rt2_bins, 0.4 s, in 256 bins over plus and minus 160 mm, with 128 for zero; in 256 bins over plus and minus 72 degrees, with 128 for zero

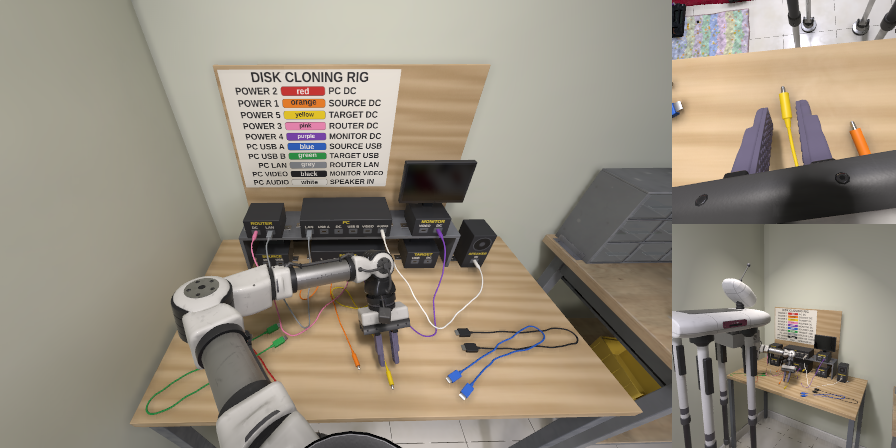R 544 -64 59, -59 -22 -78, -34 94 -1, 23. Base. Camera 255 14 671, 78 13 -61, 16 -99 0

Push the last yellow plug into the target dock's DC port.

0 119 123 110 128 128 125 201 128 128 128
